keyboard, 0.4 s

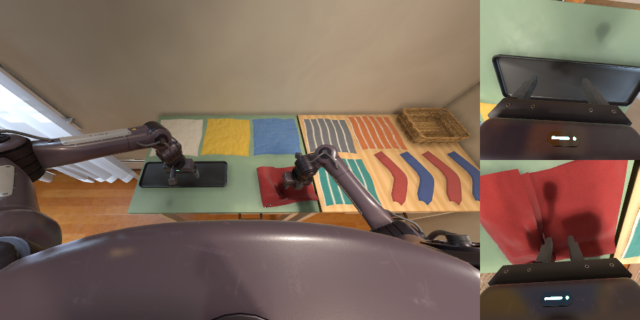R 242 730 268, 0 100 -1, 100 0 0, 30. L -247 676 300, 0 100 0, -100 0 0, 91. Base. Head 0 60. Camera 1549, 0 87 49, 100 0 0

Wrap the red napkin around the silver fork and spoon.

R> d7 w2 z5
